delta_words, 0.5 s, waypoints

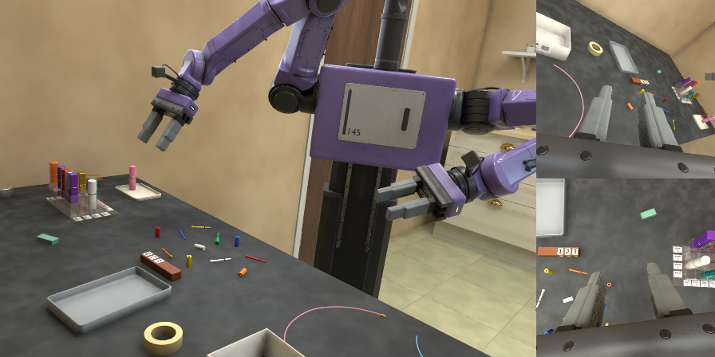R -246 217 1020, -40 82 -41, -83 -13 54, 50. L 241 234 759, -94 28 -19, -31 -46 83, 34. Camera 445, 3 27 96, 99 -10 0

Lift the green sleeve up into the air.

R right 139 down 129 near 65 tipaway 7 ccw 32 tipright 9 L left 4 down 3 away 3 tipaway 2 ccw 1
